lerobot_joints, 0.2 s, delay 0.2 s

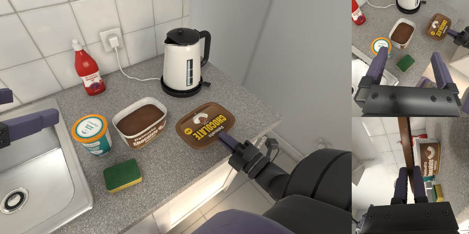R joints -42 20 22 100 -15 34 -48, 248 -311 106, 99 10 -1, -1 0 -100, 9. L joints 56 40 -27 139 -106 79 20, 311 21 373, 46 -74 -50, -86 -52 -2, 68. Torso joints 526. Camera 85 -44 535, 53 -36 -77, -56 -83 0
{"right_j1.pos": -41.7, "right_j2.pos": 20.0, "right_j3.pos": 22.0, "right_j4.pos": 99.5, "right_j5.pos": -15.1, "right_j6.pos": 34.1, "right_j7.pos": -47.9, "right_grip.pos": 13, "left_j1.pos": 55.8, "left_j2.pos": 40.3, "left_j3.pos": -27.5, "left_j4.pos": 139.0, "left_j5.pos": -106.2, "left_j6.pos": 78.6, "left_j7.pos": 19.6, "left_grip.pos": 100, "t1.pos": 526.3}

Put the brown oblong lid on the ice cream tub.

{"right_j1.pos": -33.1, "right_j2.pos": 20.1, "right_j3.pos": 12.2, "right_j4.pos": 108.4, "right_j5.pos": -19.2, "right_j6.pos": 17.8, "right_j7.pos": -48.1, "right_grip.pos": 9, "left_j1.pos": 55.8, "left_j2.pos": 40.3, "left_j3.pos": -27.5, "left_j4.pos": 139.1, "left_j5.pos": -106.1, "left_j6.pos": 78.6, "left_j7.pos": 19.6, "left_grip.pos": 100, "t1.pos": 526.3}
